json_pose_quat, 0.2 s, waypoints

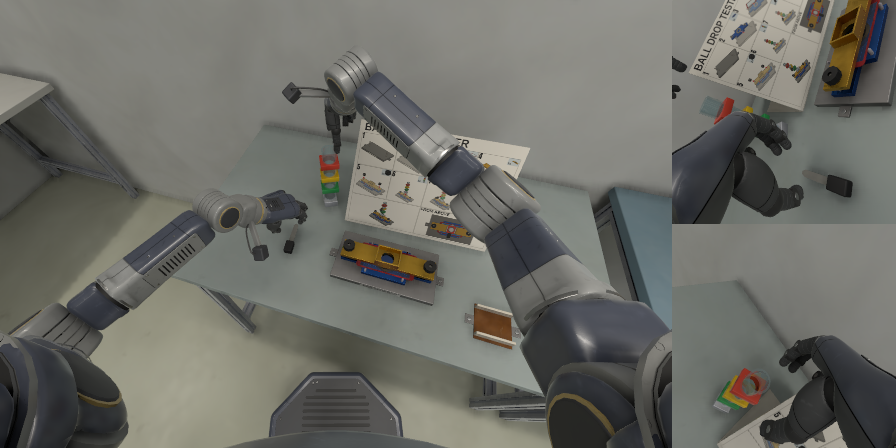R 672 3 276, -1 0 -100, 99 12 -1, 70, tips 15 4 124, 23 89 125, 6 89 125, -10 40 66, -21 39 59. L 518 124 119, 25 5 -97, -52 85 -9, 46, tips 15 -16 124, 23 -77 126, 6 -77 125, -10 -40 66, -21 -39 59. Base. Head 0 56. Camera 105 1 734, 56 0 -83, 0 -100 0
{"right": {"position": [0.672, 0.003, 0.276], "rotation": [0.002, -0.664, -0.748, 0.005], "gripper": 0.070, "thumb": [0.015, 0.004, 0.124], "index": [0.023, 0.089, 0.125], "middle": [0.006, 0.089, 0.125], "ring": [-0.010, 0.040, 0.066], "little": [-0.021, 0.039, 0.059]}, "left": {"position": [0.518, 0.124, 0.119], "rotation": [0.130, -0.272, 0.953, -0.012], "gripper": 0.046, "thumb": [0.015, -0.016, 0.124], "index": [0.023, -0.077, 0.126], "middle": [0.006, -0.077, 0.125], "ring": [-0.010, -0.040, 0.066], "little": [-0.021, -0.039, 0.059]}, "base": [0.000, 0.000, 0.000], "head": [-0.001, 0.978]}

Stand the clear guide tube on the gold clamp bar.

{"right": {"position": [0.691, 0.019, 0.253], "rotation": [0.000, -0.653, -0.757, 0.001], "thumb": [0.015, 0.005, 0.124], "middle": [0.006, 0.090, 0.125]}, "left": {"position": [0.515, 0.130, 0.109], "rotation": [0.162, -0.150, 0.975, -0.015], "middle": [0.006, -0.078, 0.125], "ring": [-0.010, -0.040, 0.065]}}
